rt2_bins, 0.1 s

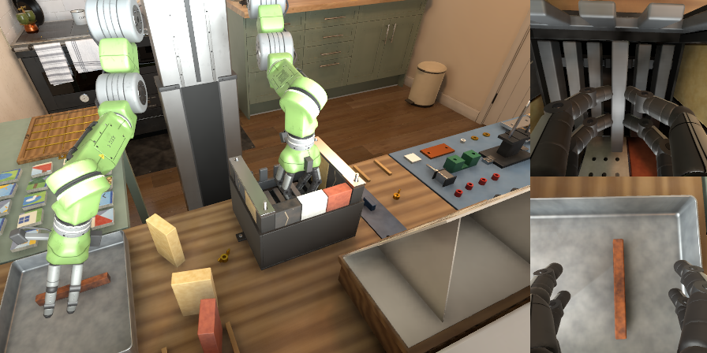R 480 -444 59, -1 -45 -89, -100 0 1, 126, tips 18 -71 148, 18 71 147, -18 70 147, -18 -69 147. L 478 104 98, 0 1 -100, 1 100 1, 9, tips 18 12 145, 18 -13 145, -18 -13 145, -18 12 145. Base. Camera 979 -189 631, -71 29 -64, 39 92 -1

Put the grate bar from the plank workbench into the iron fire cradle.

0 128 135 145 142 128 128 35 128 129 128 128 126 128 128 126 128 128 131 128 128 128 125 128 128 128 255 128 128 128 128 128 128 128 128 128 128 128 128 128 128 128
